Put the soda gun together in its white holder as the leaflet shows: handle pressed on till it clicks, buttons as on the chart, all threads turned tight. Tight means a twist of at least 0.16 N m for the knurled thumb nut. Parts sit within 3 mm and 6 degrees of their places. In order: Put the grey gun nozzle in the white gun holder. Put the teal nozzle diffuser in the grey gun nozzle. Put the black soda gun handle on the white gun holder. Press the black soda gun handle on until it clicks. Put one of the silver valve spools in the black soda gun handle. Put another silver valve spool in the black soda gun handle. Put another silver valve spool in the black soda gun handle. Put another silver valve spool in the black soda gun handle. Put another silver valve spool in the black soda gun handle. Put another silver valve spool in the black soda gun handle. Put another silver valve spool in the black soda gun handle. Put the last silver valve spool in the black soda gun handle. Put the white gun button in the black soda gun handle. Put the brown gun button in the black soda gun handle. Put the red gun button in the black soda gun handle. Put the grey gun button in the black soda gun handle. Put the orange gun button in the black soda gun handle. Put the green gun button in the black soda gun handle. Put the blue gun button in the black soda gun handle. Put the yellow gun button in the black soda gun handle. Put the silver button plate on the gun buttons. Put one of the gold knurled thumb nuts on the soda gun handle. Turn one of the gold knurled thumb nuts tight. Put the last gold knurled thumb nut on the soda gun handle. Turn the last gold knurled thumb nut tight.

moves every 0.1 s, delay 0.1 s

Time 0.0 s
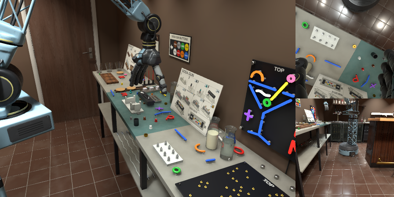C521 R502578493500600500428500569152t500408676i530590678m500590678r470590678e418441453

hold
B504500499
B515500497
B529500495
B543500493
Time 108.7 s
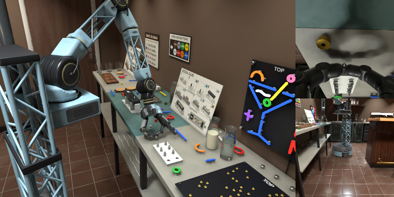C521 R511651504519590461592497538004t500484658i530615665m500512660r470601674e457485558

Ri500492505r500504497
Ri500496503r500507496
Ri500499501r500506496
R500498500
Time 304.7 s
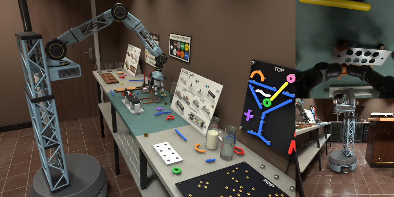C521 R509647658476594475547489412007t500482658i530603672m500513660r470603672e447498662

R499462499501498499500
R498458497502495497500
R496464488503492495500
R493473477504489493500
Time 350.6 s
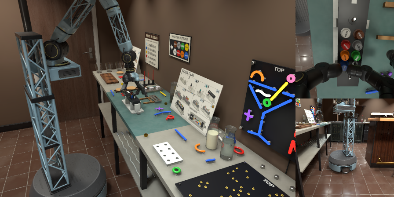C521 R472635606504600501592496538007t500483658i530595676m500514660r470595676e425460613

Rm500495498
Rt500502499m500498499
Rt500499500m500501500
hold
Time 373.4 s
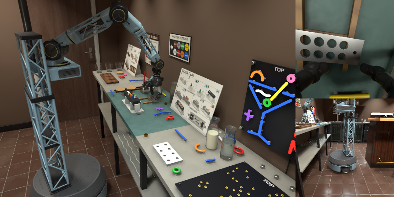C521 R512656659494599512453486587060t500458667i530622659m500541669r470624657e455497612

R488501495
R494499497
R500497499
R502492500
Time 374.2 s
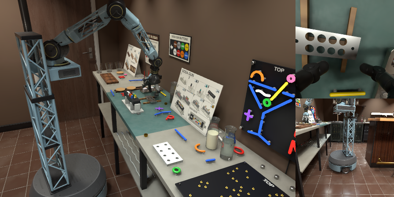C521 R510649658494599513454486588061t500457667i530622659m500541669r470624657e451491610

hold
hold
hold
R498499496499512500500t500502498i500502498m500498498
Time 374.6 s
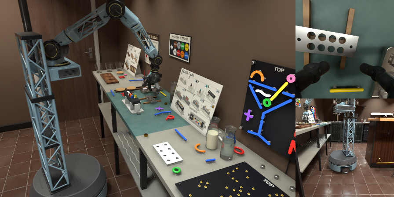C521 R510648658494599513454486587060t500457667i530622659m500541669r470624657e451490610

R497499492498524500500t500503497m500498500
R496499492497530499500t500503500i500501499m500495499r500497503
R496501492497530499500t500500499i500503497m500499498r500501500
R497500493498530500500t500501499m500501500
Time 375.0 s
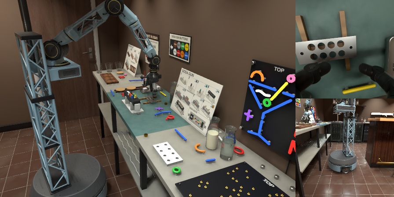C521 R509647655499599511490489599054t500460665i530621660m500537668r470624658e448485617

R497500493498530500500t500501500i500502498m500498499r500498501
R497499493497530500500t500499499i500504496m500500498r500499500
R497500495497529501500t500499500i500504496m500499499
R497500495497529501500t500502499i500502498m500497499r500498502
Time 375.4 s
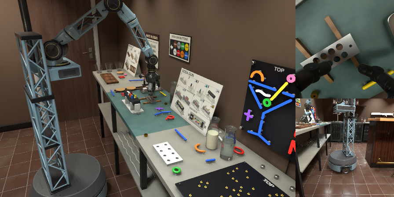C521 R508647652503600507533493594053t500461664i530620661m500537666r470623658e445482626

R498500494498529501500t500500499i500505496m500501500r500502499
R497500494498529502500t500502500i500503497m500497499r500499501
R497500494498529502500t500503499i500499501m500495498r500493505
R498500493498530502500i500494505
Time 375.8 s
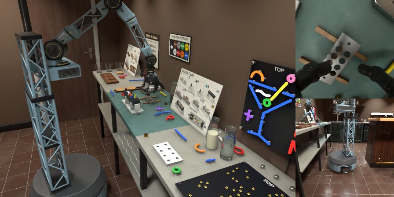C521 R507647649503600503569496572049t500462663i530619662m500535665r470621660e444481635

R497501493498529502500t500499500i500505495m500502500r500503497
R497502492498527502500t500497499i500505496m500505499r500505496
R497502492498524502500i500508493r500505497e499503518
R498501494499515502500i500505496m500502499r500502499e499502512
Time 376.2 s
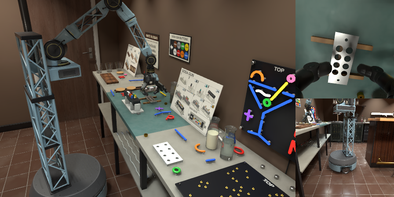C521 R506648646501600500592499540051t500462661i530620661m500536664r470623658e443481642

Ri500505496r500502499
hold
hold
R500500501500500500500
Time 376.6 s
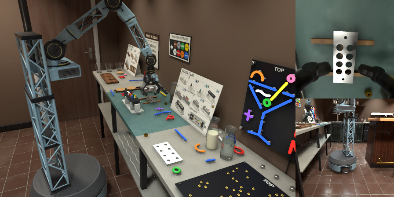C521 R505648645500600500594500535053t500461662i530623658m500537664r470623658e443482643

R500501500
R500503500
R500505499
R500506500
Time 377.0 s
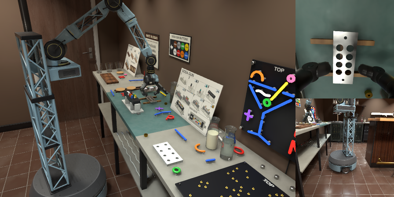C521 R505649645500600500594500535053t500461661i530623658m500537664r470624658e443482643

R500506499
R500506499
R500506499
R500505500
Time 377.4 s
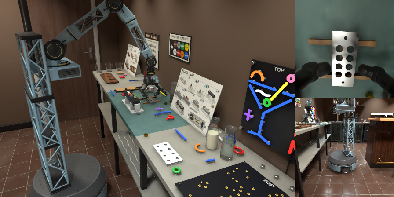C521 R505652645500600500594500535053t500461661i530623659m500537664r470624658e445484643

R499505500
R499506500
R500506499
R500506499
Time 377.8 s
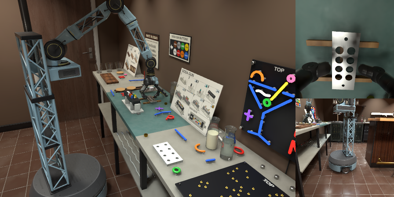C521 R505654645500600500594500535053t500461661i530623659m500537664r470624658e446486643

R500506500
R499506500
R500505500
hold
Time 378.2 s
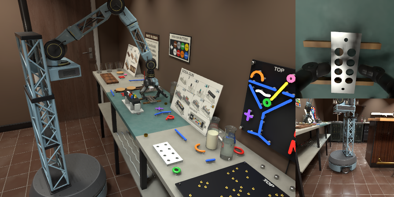C521 R505657645500600500594501535053t500461661i530623659m500537664r470624658e447488643

hold
hold
Rt500503496m500497496
Rt500506496m500495496
hold
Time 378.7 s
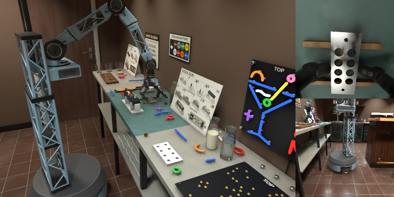C521 R505657645500600500594500535048t500463659i530623659m500534661r470624658e447488643

Rt500499501m500499500r500501499
Rt500500502i500499500m500496500r500499501
Ri500497503r500496503
Rt500503499i500496503m500495498r500495504
Rt500504497i500498502m500495498r500495504
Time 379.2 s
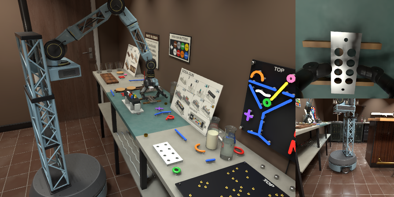C521 R505656645500600500594500535046t500463660i530619662m500533661r470621661e447487643

Ri500498502r500493505
Ri500496503
Rt500503499i500498502r500495504
R500497500r500496502
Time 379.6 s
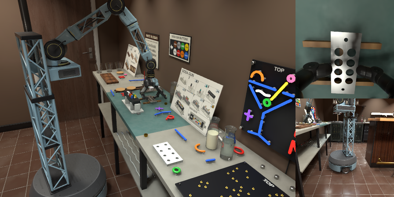C521 R505656645500600500594500535045t500464658i530615666m500532660r470614666e447487643

R500488500i500504497r500499501
R500477500
R500464500t500504498m500495498
R498457499i500501499m500494498r500499501
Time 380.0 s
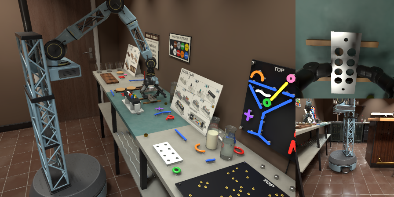C521 R505650645500600500594500535045t500464658i530616664m500532660r470612667e443481643

R494453498500499500500t500505498i500499500m500493497
R487457495i500499501m500492497
R479467491500498500500t500506498i500496503m500491497
R471479487499498501500i500494504m500490497
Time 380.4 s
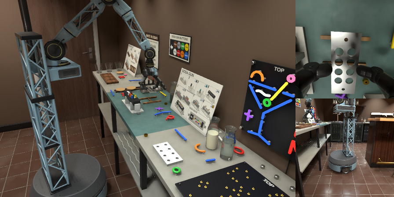C521 R502632643501600500593499536045t500464658i530616664m500532660r470612668e432468640

R465490485499498501500t500507498i500497502m500489496r500499501
R464498485
R469502487500499500500t500508497i500504497m500488495
R479503490
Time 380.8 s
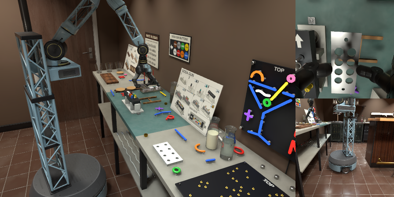C521 R488629637501600499592500538045t500464658i530608670m500532660r470611668e425461637

R490502496t500509497i500502498m500486495
hold
Rt500510496i500502498m500484494r500499501
hold
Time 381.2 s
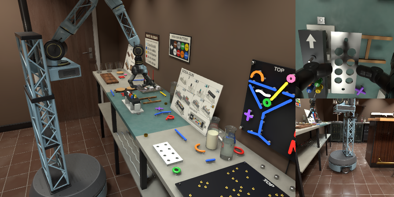C521 R484629635501600499592500539044t500464658i530605672m500532660r470611669e425461636

R497500496
R492500487i500504497r500499501
R487500478
R482500470501499500500
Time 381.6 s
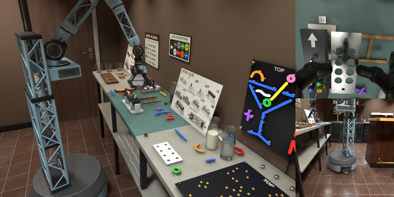C521 R482630632500600499592500539044t500464658i530602674m500532660r470609669e424460633

R480501467
R481500467
R484501472
R487503479500500501500
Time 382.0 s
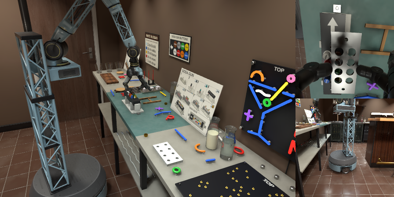C521 R475630619501600500592499540044t500464658i530602674m500532660r470607671e422457623

R491504486
R496502493
hold
hold
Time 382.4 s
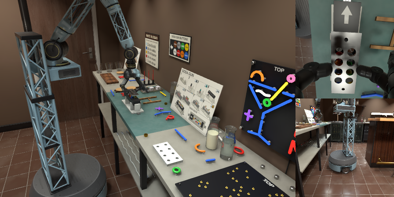C521 R472631614500600500592500540044t500464658i530602674m500532660r470607671e422457620

hold
R500501500
R500502500501501499500
R500504500
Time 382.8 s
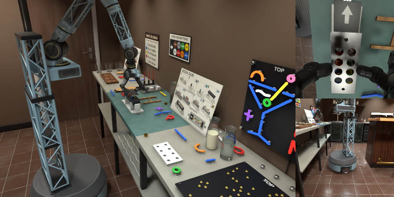C521 R472631614500600501592500539044t500464658i530602674m500532660r470607671e422458620

R500504500
R500504501500500499500
R500504501
R500500500500500500500
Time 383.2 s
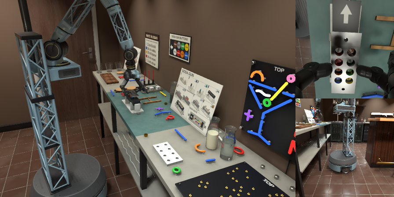C521 R472633614502600501592498539045t500464658i530602674m500532660r470607671e423458619

hold
hold
hold
hold
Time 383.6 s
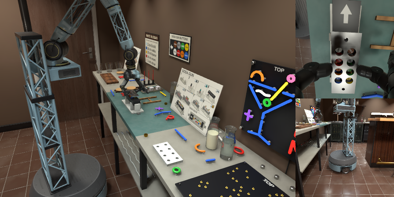C521 R472632614501600501592499539045t500464658i530602674m500532660r470607671e423458619

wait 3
R500501500
R500502500
hold
R500502501
hold
R500503501
R499503501
R499502501
hold
R499502500
hold
R499503499
hold
R500502499
R501502499
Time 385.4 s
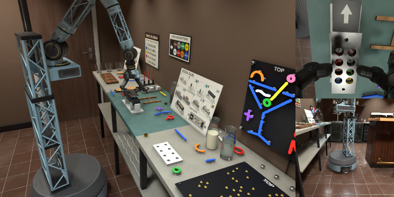C521 R472633614501600501592499539045t500464658i530602674m500533660r470607671e423458619

R501503500
R501503501
R501502501
R501502502
R500502502
R499502502
R498503501
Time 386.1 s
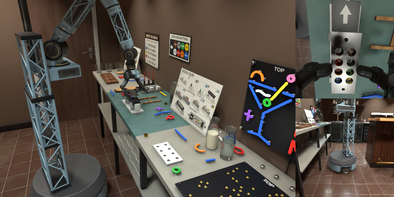C521 R472633614501600501592499539045t500464658i530602674m500532660r470607671e423458620

R497503500
R497502499
R498502498
R501501498
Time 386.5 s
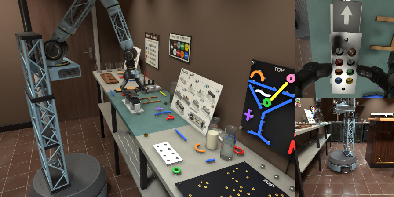C521 R471633614501600501592499539045t500465658i530602674m500533660r470607671e423458619

R501501498
R502501500
R502501501
R501501501
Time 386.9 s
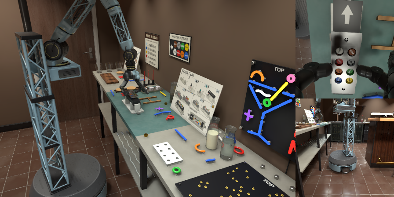C521 R472634614501600501592499539045t500464658i530602674m500532660r470607671e424459619

hold
hold
R500501500
R500503500
R500504500
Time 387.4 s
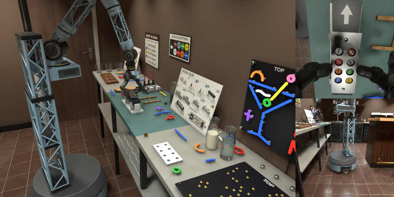C521 R472635614501600501592499539045t500464658i530602674m500532660r470607671e425459619

R500505501
R500505501
R500505500
R500503500
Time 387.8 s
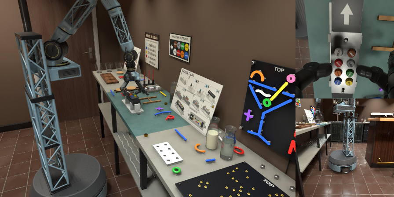C521 R472636614501600501592499539044t500464658i530602674m500532660r470607671e426461619

hold
hold
hold
R500501500t500507498i500505497m500488495r500501499
Rt500502499i500502499m500496498r500501500
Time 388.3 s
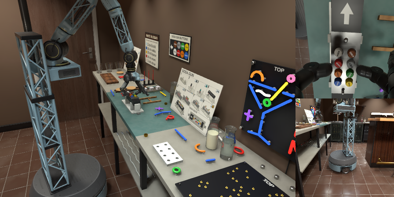C521 R472637614501600501592499539045t500464658i530602674m500532660r470606671e426461619

Rt500500501i500501500m500501500
Ri500499500r500501499
Rt500499501
Rt500499502m500502500
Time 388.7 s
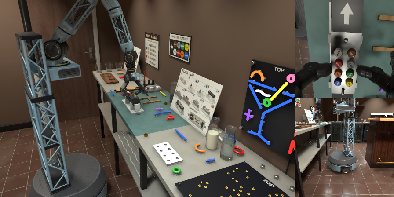C521 R471637614501600501592499539045t500464659i530601674m500533660r470606671e426461619

Rt500496506i500505497m500505504r500502499
R500500500t500496506m500505505
Rt500496504i500504498m500503503r500503498
Rt500499501
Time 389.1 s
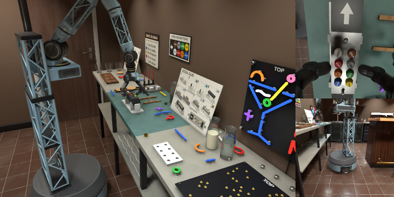C521 R472637614501600501592499539055t500459665i530606671m500538664r470609670e426461619

Rt500501499i500507496m500500501r500507495
Rt500502497i500512491r500511492
Ri500513490r500510492
Ri500509493r500507494
Ri500509493m500500499r500505496
